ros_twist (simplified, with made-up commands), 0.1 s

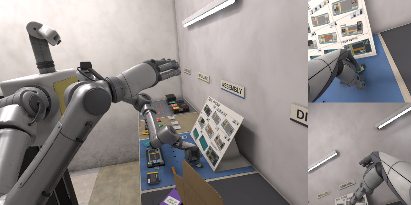R 508 -224 552, 36 90 -24, 88 -25 41, 104, tips 9 -10 133, 25 112 135, 7 113 135, -11 113 131. L 647 51 17, 9 -18 -98, -88 -47 1, 6, tips 17 -35 123, 18 -67 124, 7 -47 80, -11 -44 71. Base. Camera 512 -777 628, -4 96 -28, 99 0 -13

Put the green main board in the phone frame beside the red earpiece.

right_twist: {linear: {x: 0.000, y: 0.000, z: 0.000}, angular: {x: 0.00, y: 0.00, z: 0.00}}
right_gripper: {position: 0.104}
right_thumb: {thumb_x: 0.000, thumb_y: 0.000, thumb_z: 0.000}
right_index: {index_x: 0.000, index_y: 0.000, index_z: 0.000}
right_middle: {middle_x: 0.000, middle_y: 0.000, middle_z: 0.000}
right_ring: {ring_x: 0.000, ring_y: 0.000, ring_z: 0.000}
left_twist: {linear: {x: 0.059, y: 0.011, z: -0.033}, angular: {x: 0.00, y: 0.01, z: 0.36}}
left_gripper: {position: 0.006}
left_thumb: {thumb_x: 0.000, thumb_y: 0.000, thumb_z: 0.000}
left_index: {index_x: 0.000, index_y: 0.000, index_z: 0.000}
left_middle: {middle_x: 0.000, middle_y: 0.000, middle_z: 0.000}
left_ring: {ring_x: 0.000, ring_y: 0.000, ring_z: 0.000}
cmd_vel: {linear: {x: 0.000, y: 0.000}, angular: {z: 0.00}}
